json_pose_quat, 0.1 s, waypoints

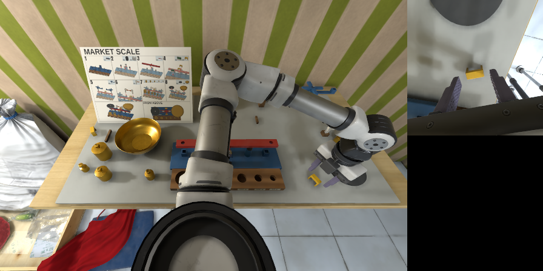R 487 -381 61, 0 0 -100, -90 -44 0, 52. Base. Head 0 52. Camera 245 0 585, 61 0 -79, 0 -100 0
{"arm": {"position": [0.487, -0.381, 0.061], "rotation": [0.002, 0.849, -0.529, 0.001], "gripper": 0.052}, "base": [0.000, 0.000, 0.000], "head": [-0.002, 0.909]}

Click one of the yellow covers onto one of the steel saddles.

{"arm": {"position": [0.487, -0.380, 0.034], "rotation": [0.002, 0.849, -0.528, 0.002]}, "base": [0.000, 0.001, 0.000], "head": [-0.003, 0.909]}
